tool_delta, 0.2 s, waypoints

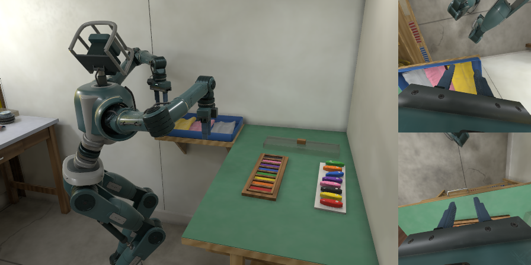R 17 493 1252, 0 100 0, 27 0 96, 42. L -205 470 1634, 0 100 -1, -76 1 65, 45. Base. Camera 658, -1 36 93, 100 3 0

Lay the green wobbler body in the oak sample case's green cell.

R499500501500500502500 L500499500500500500500 B540474499
